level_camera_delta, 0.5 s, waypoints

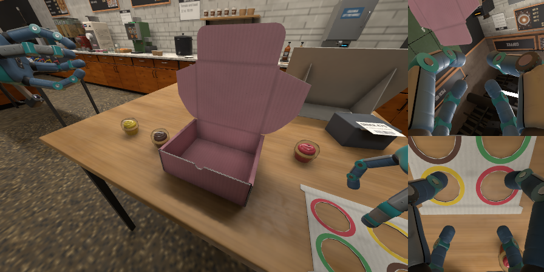R 284 211 103, -1 100 1, -32 -1 95, 78, tips 0 -46 123, 46 0 123, 0 46 123, -46 0 123. L -258 33 305, 89 2 45, -42 40 82, 35, tips 0 24 123, 24 0 123, 0 -24 123, -24 0 123. Base. Head 5 36. Camera 1151, 0 58 81, 100 0 0

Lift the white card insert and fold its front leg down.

R500500500500500500501t500500500i500500500m500500500r500500500 L586579488463507509501t500500500i500500500m500500500r500500500 B500500500 E502500
